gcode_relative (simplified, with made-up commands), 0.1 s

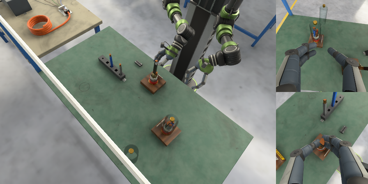R 479 63 224, 42 -45 -79, -72 -69 1, 4, tips 0 -11 144, 12 8 146, -12 11 147. L 502 318 283, 77 3 -64, 4 -100 0, 29, tips 0 24 146, 12 -22 146, -12 -23 146. Base. Camera 1062 469 1039, -37 -35 -86, -72 69 3

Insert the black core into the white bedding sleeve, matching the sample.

T1 G91 G1 X0.2 Y0.4 Z-3.5 A0.0 B0.0 C0.0 S0.0
T2 G91 G1 X0.0 Y0.0 Z0.0 A0.0 B0.0 C0.0 S29.1
